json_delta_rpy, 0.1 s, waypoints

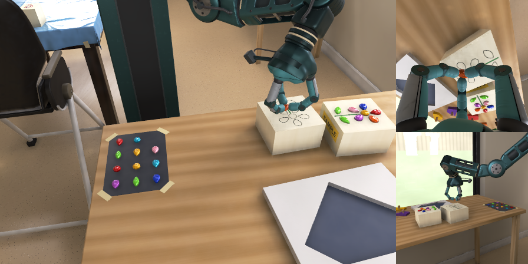R 508 265 866, 1 0 -100, -38 93 0, 13, tips 0 -16 136, 13 7 136, -12 7 136. Base. Camera 1018 -75 1299, -74 18 -64, 28 96 -5

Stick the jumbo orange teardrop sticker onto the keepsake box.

{"arm": {"position": {"x": 1.7, "y": -1.1, "z": -15.0}, "rotation": {"roll": 0.1, "pitch": 0.0, "yaw": -0.5}, "grip": 0.00, "thumb": {"thumb_x": 0.0, "thumb_y": 2.6, "thumb_z": -1.7}, "index": {"index_x": -2.1, "index_y": -4.1, "index_z": -2.6}, "middle": {"middle_x": 2.5, "middle_y": -3.0, "middle_z": -2.1}}, "base": {"forward": 1.0, "left": 0.0, "turn_left": 0.1}}
